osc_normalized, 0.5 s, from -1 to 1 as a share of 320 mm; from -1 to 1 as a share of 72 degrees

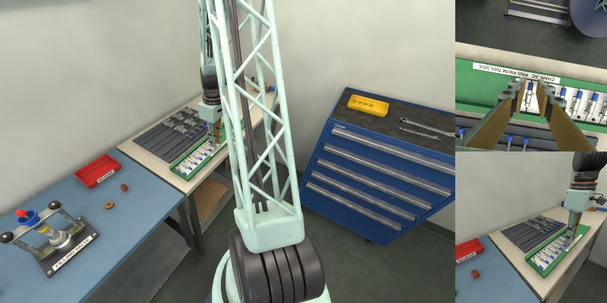R 519 -436 61, 0 0 -100, -5 100 0, 25. Camera 27 143 726, 42 -58 -70, -81 -58 0

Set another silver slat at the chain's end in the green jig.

[0.352, 0.014, 0.024, -0.001, -0.001, 0.522, 0.38]
